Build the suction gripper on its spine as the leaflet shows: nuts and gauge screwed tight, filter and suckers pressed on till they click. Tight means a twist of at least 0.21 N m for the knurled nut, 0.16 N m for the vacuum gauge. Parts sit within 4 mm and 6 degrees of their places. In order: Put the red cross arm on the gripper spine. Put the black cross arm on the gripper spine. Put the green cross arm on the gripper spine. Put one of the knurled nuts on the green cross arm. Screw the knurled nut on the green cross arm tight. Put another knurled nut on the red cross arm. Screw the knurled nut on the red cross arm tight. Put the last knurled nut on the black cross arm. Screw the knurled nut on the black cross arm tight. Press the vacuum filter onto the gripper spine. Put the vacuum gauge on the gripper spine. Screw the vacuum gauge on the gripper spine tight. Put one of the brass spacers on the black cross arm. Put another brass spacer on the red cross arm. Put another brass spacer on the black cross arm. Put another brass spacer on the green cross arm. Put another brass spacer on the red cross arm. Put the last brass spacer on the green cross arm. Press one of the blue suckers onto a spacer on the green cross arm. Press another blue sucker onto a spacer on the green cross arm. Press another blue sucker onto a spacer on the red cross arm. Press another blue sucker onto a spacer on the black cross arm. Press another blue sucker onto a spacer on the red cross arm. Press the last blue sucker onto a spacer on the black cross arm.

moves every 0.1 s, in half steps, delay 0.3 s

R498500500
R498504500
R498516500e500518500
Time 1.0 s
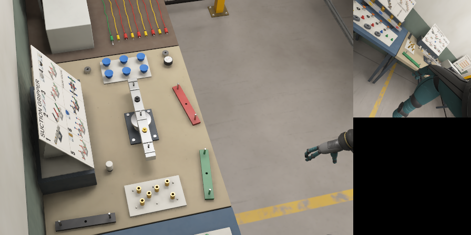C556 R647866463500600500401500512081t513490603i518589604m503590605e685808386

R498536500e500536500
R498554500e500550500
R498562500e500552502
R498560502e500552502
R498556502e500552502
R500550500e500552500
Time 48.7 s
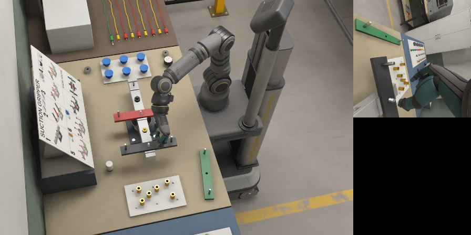C556 R499879487462589477553501415032t513509605i513570606m506536562e556830573

R613526466522436484500
R613530466524436486500
R613538468526434488500
R607550470526436490500
R592566474526438494500
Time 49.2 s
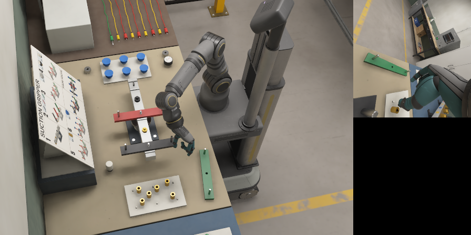C556 R525883479486597479586501450032t513509605i513570606m506536562e547833566

R562582483524444496500
R534590489520454498500
R512584496512472500500
R504566500
R500542502
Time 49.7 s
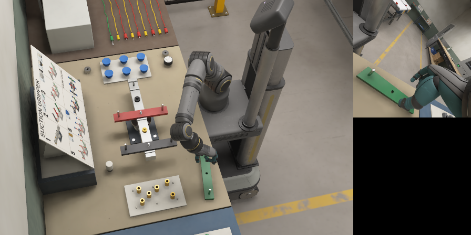C556 R547895473499600495600500495032t513509605i513570606m506536562e537842550

R498522502
R498510502
R498506502
hold
hold
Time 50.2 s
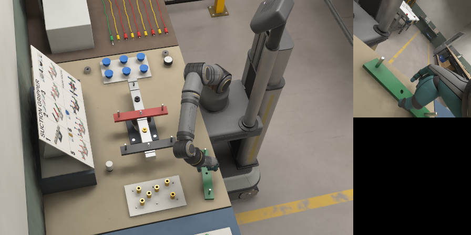C556 R548908472500600500600500507032t513509605i513570606m506536562e534847543

R500498502
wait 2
R500510502
R498524502t500502500i500498500
R498532502t500505500i500496500
R498530502i500496500
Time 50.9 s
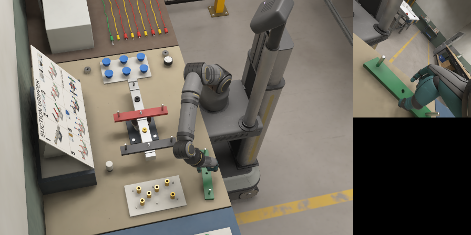C556 R548909472500600500600500507032t513509605i513570606m506536562e534847543

R500520502t500504500i500495500
Rt500504500i500495500
Rt500504500i500494500
R498498502t500504500i500494500
Rt500501500i500498500
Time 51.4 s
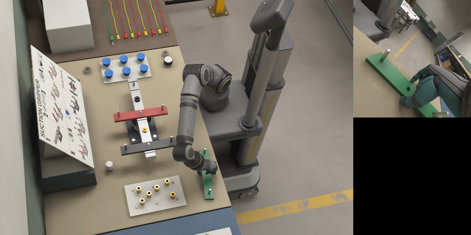C556 R548915472500600500600500507024t513514605i513564606m506536562e533848542

Rt501516497i502484496m500500499
Rt502530490i504470488m500500497
Rt504539483i506462480
Rm500500497
R500488502t505539482i504461480m500500497
R500468500
R500436500500506500500i506462480m500500497
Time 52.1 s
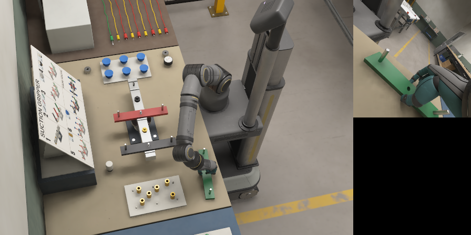C556 R548915472500600500600500507018t513518604i515559605m506536560e533848543

R498402502500518500500
R492378510500530500500
R478370526500536500500m500500498
R461382549500538498500
R443402569500540498500
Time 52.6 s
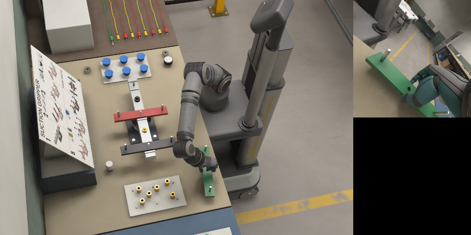C556 R548904472500600500600500501017t513518605i513560605m506536555e536844546

R430422587500540500500m500501499
R422440597500540500500
R418452603500538500500
R414462606502538500500
R414470608502538500500
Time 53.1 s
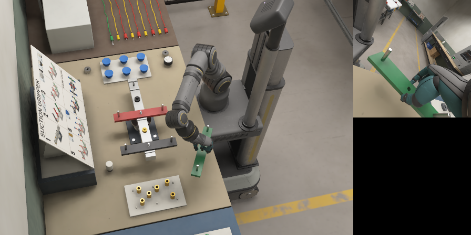C556 R540883483500600500597500475017t513518605i512560605m506537553e542836559

R412476610502540500500
R412480610500540500500
R410484610500540500500
R410488610502538500500
R410494610502538500500
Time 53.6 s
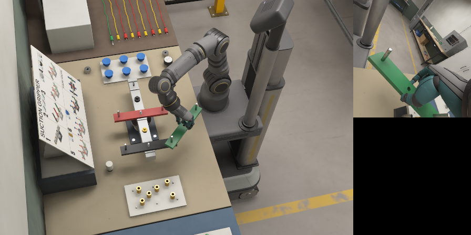C556 R522875505500600500585500448018t514518605i512560605m506537553e553831572

R408498610502538500500
R408504610502540500500
R408508610502540500500
R410512610502540500500
R410516608500540500500
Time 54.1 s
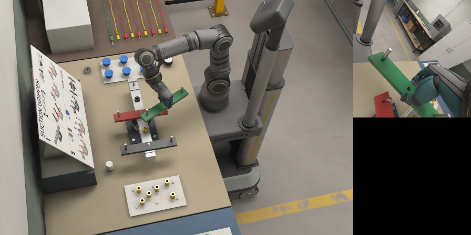C556 R503873528500600500566500425018t514518605i512560605m506537553e555830575

R410518608500540500500
R416520601500538500500
R424520593502534500500t502539482i507461480
R441522571502526502500
R463526545502516502500
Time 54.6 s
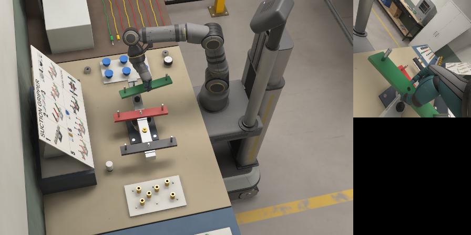C556 R481876553501600500538500408018t514518605i512560605m506537553e545832579

R480526522500508502500
R492520508500504500500
R498514502
R500508500t508538482
R500504500
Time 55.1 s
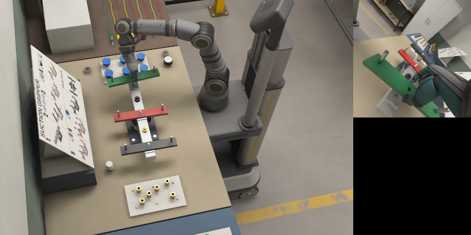C556 R472881565500600500524500403017t510519604i514560605m506537553e540834581

hold
hold
Rt509538482
R500498500
hold
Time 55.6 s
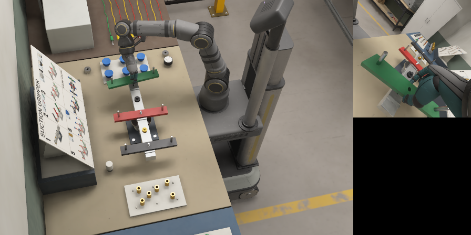C556 R471883566500600500523500403018t509519604i514560605m506537553e540834581

R500498500500504500500
R500500500500512498500
R502502500500518498500
R502504502500518498500
R500506502
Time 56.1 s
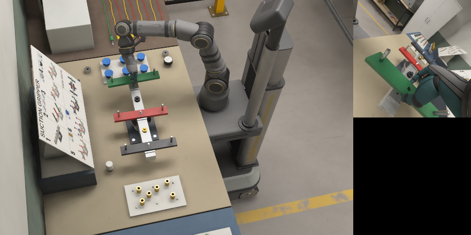C556 R471883566500600500523500403018t513518604i513560605m506537553e540834581

R500510502
R500512500500502500500
R500512500
R500512500
R498514500
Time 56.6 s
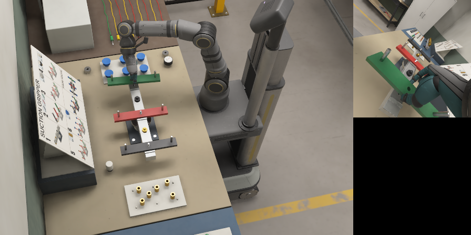C556 R472885566501600500513500401018t513518604i513560605m506537553e542833581

R498516500
R500512500
R500512500
R502512500
R500512500
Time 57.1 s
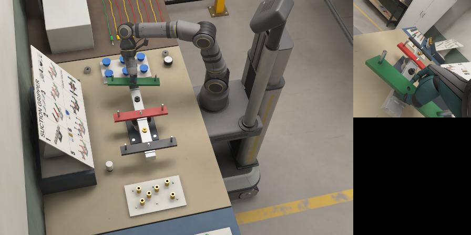C556 R472888566501600500513500401018t514518604i513560605m506537553e542833581

R500512500
R500508502
hold
hold
R500502500t504530489i504469487
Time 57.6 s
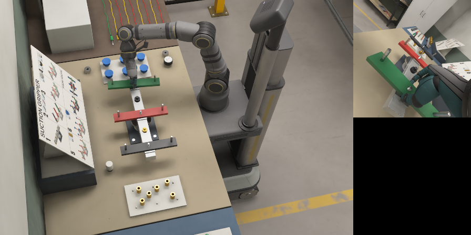C556 R472891565501600500513500401018t513518604i513560605m506537553e541833581

R500500500t501511498i501489498
Rt500499500i499500500
Ri499501500
Rt501499500i500502500
Rt501499500i500502500
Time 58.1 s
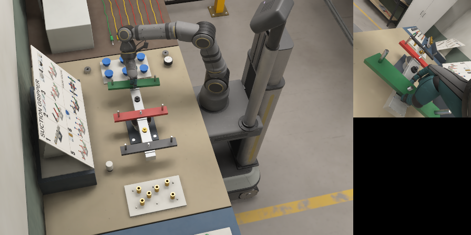C556 R472891566501600500513500401019t512518604i514560606m506537553e541833581

Rt501494500i500505500m500500501
Rt500491500i500510500m500499505
Rt500494500i500507500m500499506
Ri500502500m500499506
R500494500m500500505
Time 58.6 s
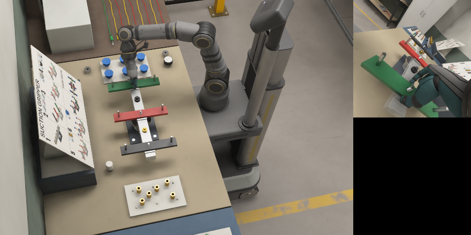C556 R472891566501600500513500401024t513514605i513564606m506537553e541833581

R500480500
R500462500t500501500
R498442502
R498436502
R498452502
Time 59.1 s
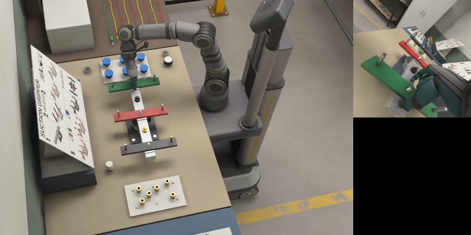C556 R472890565501600500513500401032t513508605i513570606m506536562e541833581

hold
R500504500
R500518500
R500518500
hold
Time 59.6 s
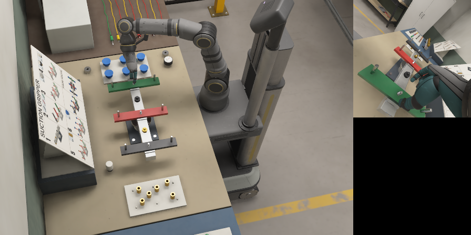C556 R472880566501600500513500401032t513509605i513570606m506536562e542833581

hold
hold
hold
hold
R498500500
hold
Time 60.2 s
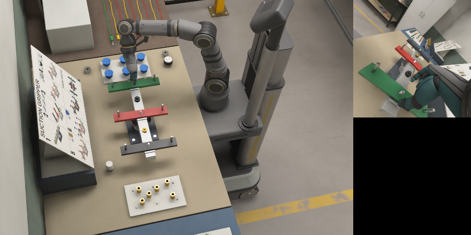C556 R472883566501600500513500401032t513509605i513570606m506536562e542833581

hold
R498500500
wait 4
Rt500497500i501504500m499500506
Rt500491501i503511501m499505522
Rt500484500i505516499m499525538
Rt500484498i503513498m501544535
Ri502505499m502544521
Rm500527505
Ri502503499m500516500
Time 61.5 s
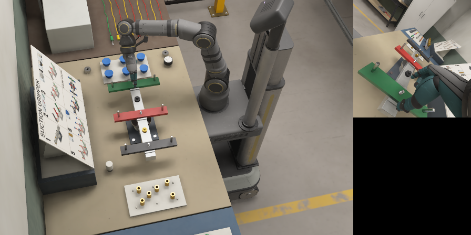C556 R472883566501600500513500401049t513500605i518584606m504540585e542833581

hold
hold
hold
hold
hold
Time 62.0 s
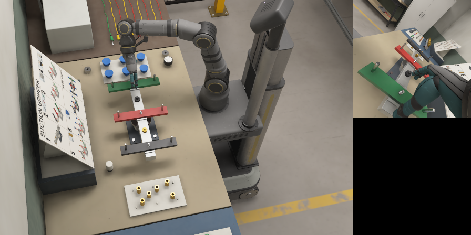C556 R472883566501600500513500401081t513490603i520589604m506588606e542833581

hold
R500490502500502500500
R502482506500504500500
R514478526500510500500
R529484552500518500500t500508502i500495501m500497500
R543492579500528500500t500514502i500489501m500492500
R554498599500534500500t500516501i500486501m500488500
R558502609500538500500t500512500i500488500m500488500
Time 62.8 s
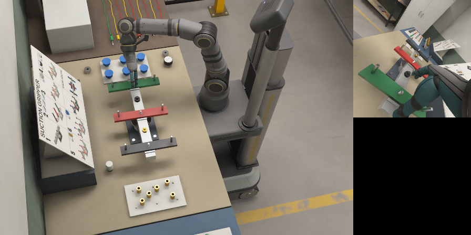C556 R473880568501600500509500400081t513490603i520589604m505589605e545832581

R560506613500538500500t500510500i500489500m500488500
R560512615500538500500t500505500i500495500m500488500
R560518615500538498500t500505500i500496500m500495500
R558522615502538498500t500501500i501500500
R554526613502538498500t501509499i500495500m500497499
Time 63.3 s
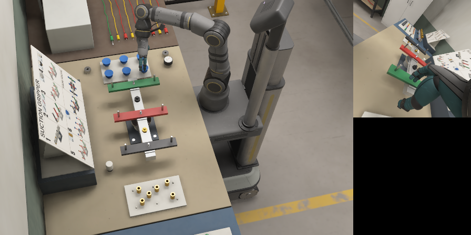C556 R483880587501600500486500401053t513508605i520571606m505574605e555830582

R552530613502538500500t500501500i500498500m500497500
R550536611500538500500t500508499i499495499m500495499
R548546607502538500500t500497500i500500499m500499500
R544556597502538500500t500497500i500501500m500501500
R533570571502536500500
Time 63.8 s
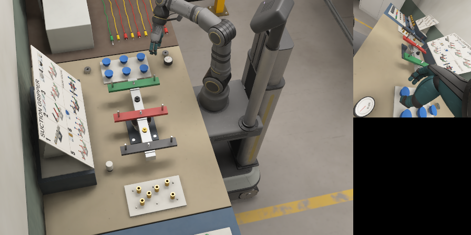C556 R496885612501600499458500409038t513515604i520566606m505567605e559830583

R519580544502532500500
R508578520502524500500
R502568506502516498500
R500546500
R498528498500504500500
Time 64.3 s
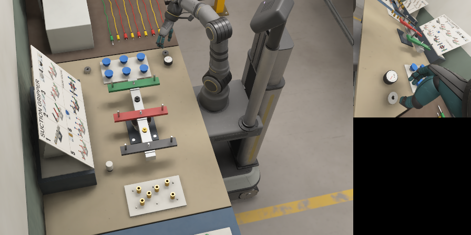C556 R505900631500600499434500425041t513513604i520566605m505566605e555831587

R498514500
R498508500
hold
hold
hold
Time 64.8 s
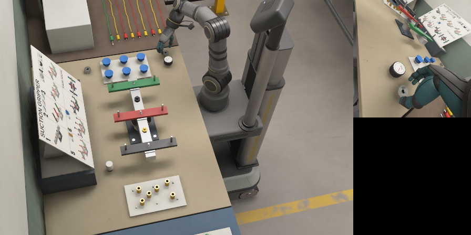C556 R505908631500600500430500429041t513513604i520566605m505566605e554831588

R500512500
R500524500t500503500i500497500m500498500
R500534500t500505500i500495500m500495500
R498532500t500505500i500495500
Rt500504500i500495500m500495500
R500510498t500504500i500495500m500496500
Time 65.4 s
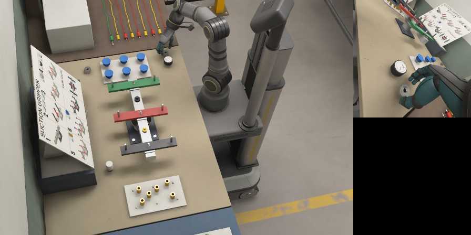C556 R505910631500600500430500429040t513513604i520566605m505566605e553831589

Rt500504500i500495500m500496500
Rt500504500i500495500m500496500
Rt500499500i500500499m500498500
Rt500505499i500497499m500498499
Rt501512497i499495498m500496498
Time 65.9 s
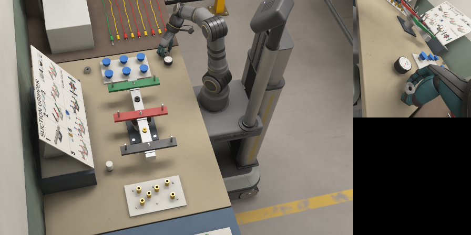C556 R505914631500600500430500429027t513519605i520558605m505559605e552832590

R498496500t501517495i499492498m500494497
R498480500500496500500m500494498
R496460500500490500500t501515496i499492498m500493498
R494430496500480500500
R488410486500470500500
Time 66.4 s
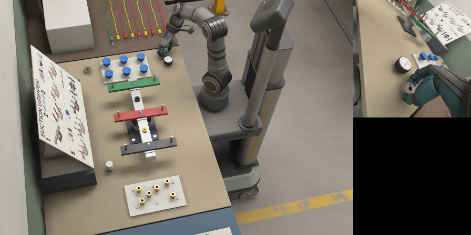C556 R505914631500600500430500429023t513522604i520557605m505558604e552832590

R469404463500464500500
R449414437500460498500
R433430417500456498500
R426442405500456500500
R426452399498456500500
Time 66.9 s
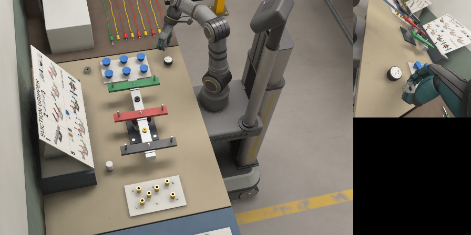C556 R503900629500600500442500419023t513522604i520557605m505557605e554831588

R428456395498456500500
R432460391498456500500
R438464387498456500500
R446466383498456502500
R452468379498456500500
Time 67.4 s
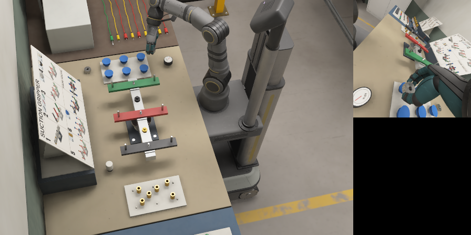C556 R487886607501600500474500403023t513522604i520557605m505557605e550831585

R458470377500458500500
R462474379500458500500
R468482391498462500500
R472494408498468500500
R483512440498478500500
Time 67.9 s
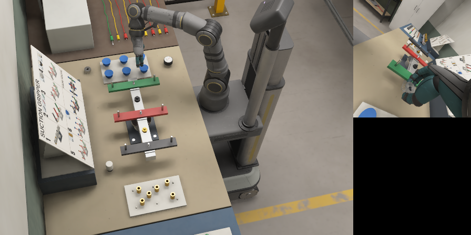C556 R477880584501600500504500400023t513522604i520557605m505557605e545832583

R489526468498486502500
R496526490
R498520498
R500512502500500500500
hold
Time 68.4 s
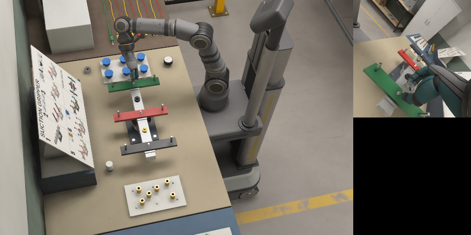C556 R471880566501600500525500403023t513522604i520557605m505557605e539834581

R500502502
hold
R500500500
hold
hold
R500502500
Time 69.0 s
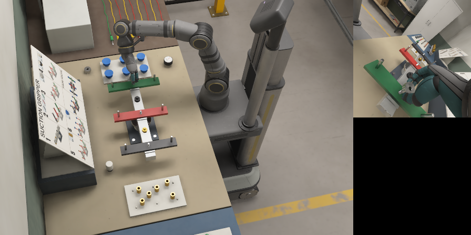C556 R471883566500600500526500404023t513522604i520557605m505557605e538834581

R500506502498500502500
R500510502
R500512502
R500512500
R500514500
R500514500
R500514502
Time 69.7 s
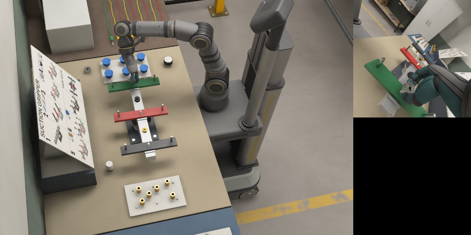C556 R472884566500600499526499404023t513522604i520557605m505557605e539834581

R500512502
R500512502
R500508500
hold
hold
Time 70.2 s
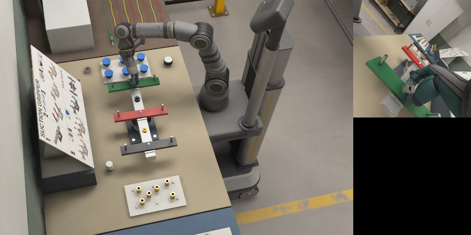C556 R472887566500600499526499404023t513522604i520557605m505557605e539834581

R500502500500540500500
R500502500500582500500t502513497i499493499
R500502500500614500500m500494498
R500502500500624500500t502512497
R500502500500624500500
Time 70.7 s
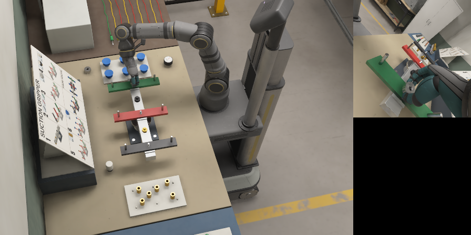C556 R472888566499600499522499402023t513522604i520557605m505557605e540833581

R500502500500624500500i499494498
R500502500500624500500t502512497
R500502500500626500500
R500502500500626502500t502511497e569514447
R498502500502624502500
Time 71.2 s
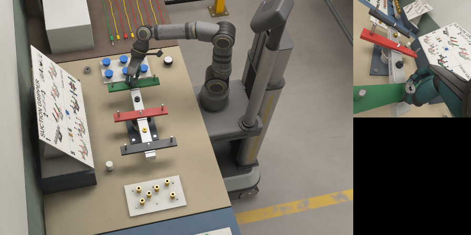C556 R472888565499600500439500421023t513521604i520556605m506557605e562830579

R498502498502624502500
R498502498502624500500
R498502500500626500500e480522402
R498502500502626500500
R498502500502626500500e440528409
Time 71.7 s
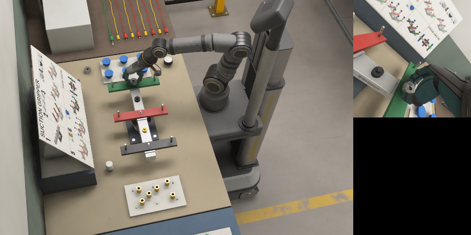C556 R472888565500600501400500501023t513522604i521557605m506558605e576833568

R498502500502620500500
R498504500502588500500
R498504502500548500500t502508498i499495499m499495498
R500500502498510500500t501503500i500498500m500498500
R500498504496482500500t500499500i500501500m500501500
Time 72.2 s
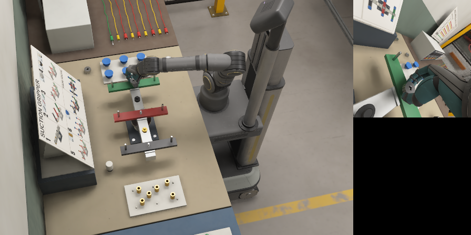C556 R471888565500600501441499580023t513522604i521557605m506558605e567838548

R500496502496442500500i500502500m501502500
R500498502498404500500t500499500i500502500m500502500
R500500502498380500500t500498500i500503500m500503500e565474581
R500502502500370500500t500496500i500503500m500503500
R498502502500370500500
